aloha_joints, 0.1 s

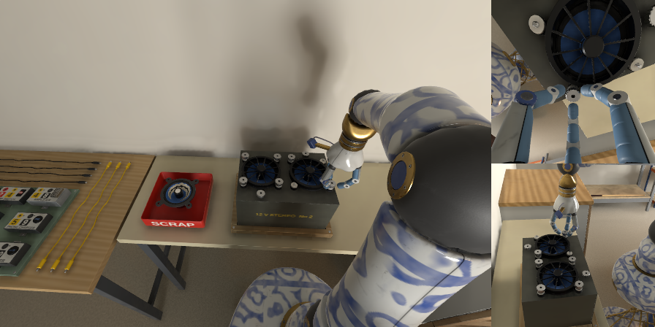R joints 3 6 -11 111 1 64 41, 426 -84 217, 0 0 -100, 57 -82 0, 29, tips 0 -23 147, 19 11 146, -20 11 146. Torso joints 487. Base. Camera 20 155 711, 69 4 -73, 5 -100 0
[0.049, 0.101, -0.191, 1.929, 0.023, 1.114, 0.715, 0.21, 0.000, -0.023, 0.147, 0.019, 0.011, 0.146, -0.020, 0.011, 0.146, 0.487, 0.000, 0.000, 0.000]

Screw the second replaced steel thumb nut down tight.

[0.079, 0.099, -0.160, 1.932, 0.022, 1.109, 0.212, 0.21, 0.000, -0.022, 0.147, 0.020, 0.011, 0.146, -0.020, 0.011, 0.147, 0.487, 0.000, 0.000, 0.000]
